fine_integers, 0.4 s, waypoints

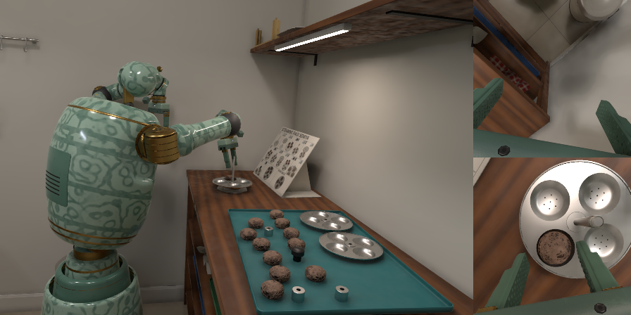R 632 -59 105, 7 -25 -96, -96 -28 0, 56. L 445 263 241, 0 0 -100, 0 100 0, 110. Base. Camera -511 -1144 450, 72 67 -19, 69 -72 6
63168,-5862,10538,23697,-17811,3203,5598,44519,26251,24058,14,-31403,1,11000,0,0,0

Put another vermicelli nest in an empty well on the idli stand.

61792,-9189,17667,24260,-17136,3277,6361,44506,26274,24056,14,-31412,2,11000,4,6,-1
